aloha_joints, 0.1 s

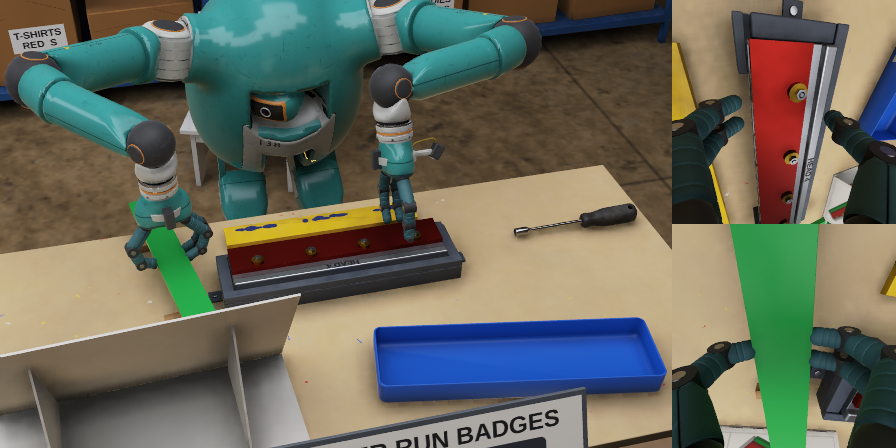R joints 126 79 -87 94 -74 88 120, 552 -281 41, 0 1 -100, -21 98 1, 44, tips 0 -32 132, 12 29 130, -12 28 130. L joints 127 59 -77 101 -94 86 69, 586 106 73, 34 1 -94, 94 -1 34, 80, tips 0 49 146, 12 -48 147, -12 -48 146. Torso joints 346. Base. Camera 1699 -270 1021, -76 18 -63, 23 97 -1
[2.209, 1.038, -1.341, 1.757, -1.641, 1.504, 1.211, 0.63, 0.000, 0.049, 0.146, 0.012, -0.048, 0.147, -0.012, -0.048, 0.146, 2.196, 1.377, -1.525, 1.637, -1.296, 1.541, 2.088, 0.35, 0.000, -0.032, 0.132, 0.012, 0.029, 0.130, -0.012, 0.028, 0.130, 0.346, 0.000, 0.000, 0.000]

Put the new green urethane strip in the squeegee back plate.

[2.190, 1.027, -1.350, 1.735, -1.659, 1.485, 1.199, 0.63, 0.000, 0.049, 0.146, 0.012, -0.048, 0.147, -0.012, -0.048, 0.147, 2.281, 1.375, -1.518, 1.698, -1.246, 1.598, 1.972, 0.23, 0.000, -0.015, 0.124, 0.012, 0.015, 0.126, -0.012, 0.015, 0.125, 0.347, 0.000, 0.000, 0.000]
